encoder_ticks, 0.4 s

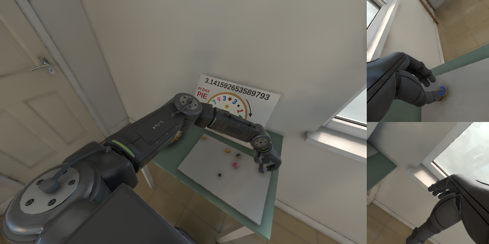R joints 140 67 -126 109 87 -66 41, 522 -319 328, 0 0 -100, 100 0 0, 81, tips 13 -10 103, 18 89 104, 3 90 105, -11 90 102, -24 88 86. L joints 84 7 -111 70 99 -31 -11, 551 -101 48, 0 0 -100, -36 93 0, 16, tips 13 -25 105, 20 -53 106, 6 -54 106, -8 -34 55, -18 -33 50. Torso joints 714. Base. Camera 122 44 588, 59 41 -69, 57 -82 0
3641,2809,615,3291,3035,1299,2520,81,13,-10,103,18,89,104,3,90,105,-11,90,102,-24,88,86,3009,2133,790,2841,3176,1691,1923,16,13,-25,105,20,-53,106,6,-54,106,-8,-34,55,-18,-33,50,714,0,0,2048

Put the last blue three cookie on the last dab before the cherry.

3641,2809,615,3291,3035,1299,2519,81,13,-10,103,18,89,104,3,90,105,-11,90,102,-24,88,86,3008,2135,787,2843,3173,1697,1925,16,13,-24,105,20,-54,106,6,-54,106,-8,-34,55,-18,-33,50,714,0,0,2048
